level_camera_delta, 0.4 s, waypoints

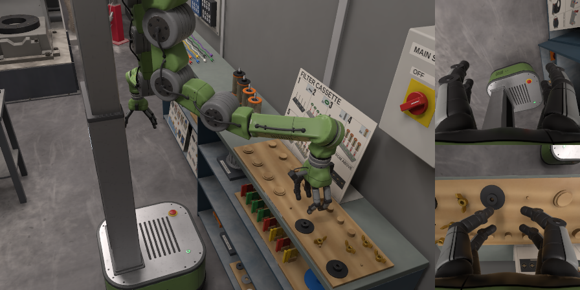R 302 787 854, 0 100 1, -37 -1 93, 45, tips 19 -30 147, 18 30 147, -18 30 146, -18 -30 147. L -355 1015 1640, 0 100 0, 100 0 0, 126, tips 18 74 147, 18 -74 147, -18 -74 147, -18 74 147. Base. Camera 1622, 2 57 82, 100 -3 0

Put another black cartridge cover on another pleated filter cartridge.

R504507463499501499499t500500499i500500500m500500500r500500500 L500500500 B500500500
